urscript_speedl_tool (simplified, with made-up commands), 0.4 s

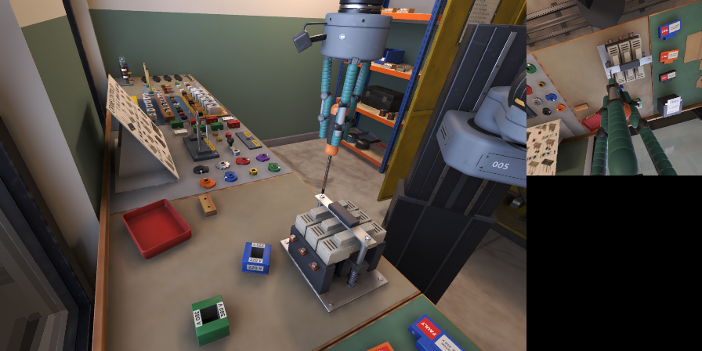R 148 198 467, 0 100 -3, 80 -2 -60, 31. Base. Camera 1345, 2 54 84, 100 -4 0

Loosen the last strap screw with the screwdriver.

speedl(in_tool([0.002, 0.000, 0.011, 0.03, -0.03, 1.68]), a=5)
rq_move(216)
set_base([0.000, 0.000, 0.000])
